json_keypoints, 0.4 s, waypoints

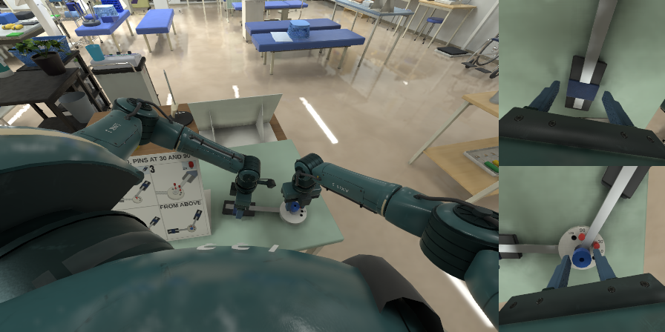R 463 77 56, 0 0 -100, 66 -75 0, 43. L 377 251 33, -7 14 -99, -89 -45 0, 80. Base. Head 31 49. Camera 96 41 647, 56 34 -75, 52 -85 0
{"right": {"points": [463.3, 76.7, 176.1, 442.5, 100.1, 56.1, 484.0, 53.2, 56.1]}, "left": {"points": [386.0, 233.6, 151.4, 332.6, 228.7, 33.0, 422.0, 273.3, 33.0]}, "base": [0.0, 0.0, 0.000], "head": [0.548, 0.850]}

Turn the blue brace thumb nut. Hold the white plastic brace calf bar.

{"right": {"points": [463.1, 77.0, 175.4, 442.5, 100.5, 55.3, 483.9, 53.5, 55.4]}, "left": {"points": [385.6, 233.7, 138.2, 332.3, 228.6, 19.8, 421.7, 273.3, 19.8]}, "base": [-0.1, 0.0, 0.000], "head": [0.547, 0.848]}
